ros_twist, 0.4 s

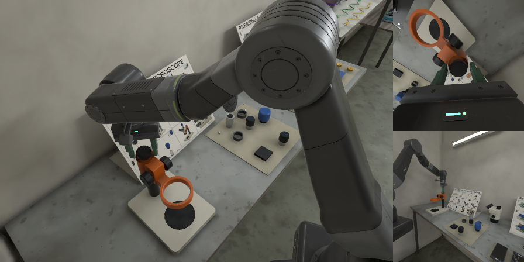R 621 -108 1010, -1 0 -100, 91 42 -1, 54. Base. Camera 312 274 1564, 25 -65 -72, -94 -33 -3

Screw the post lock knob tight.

twist: {linear: {x: -0.002, y: -0.001, z: 0.000}, angular: {x: 0.02, y: -0.01, z: 1.39}}
gripper: {position: 0.014}
cmd_vel: {linear: {x: 0.000, y: 0.000}, angular: {z: 0.000}}
